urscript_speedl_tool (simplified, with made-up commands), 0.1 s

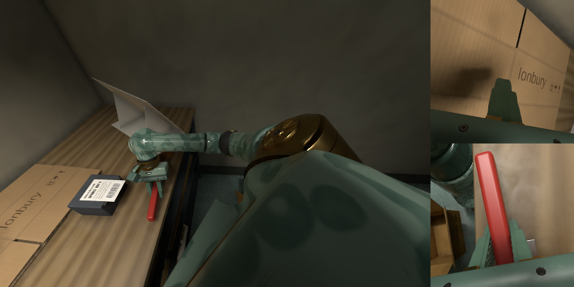R -219 514 246, 5 92 -40, -99 0 -12, 22. L -656 457 42, -38 77 52, 5 -54 84, 0. Base. Head -60 45. Camera 532, 0 71 71, 100 0 0

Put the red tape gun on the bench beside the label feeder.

right: speedl(in_tool([0.000, 0.000, 0.000, 0.00, 0.00, 0.00]), a=5)
right: rq_move(255)
left: speedl(in_tool([0.000, 0.000, 0.000, 0.00, 0.00, 0.00]), a=5)
left: rq_move(255)
set_base([0.000, 0.000, 0.00])
set_head([0.00, 0.00])
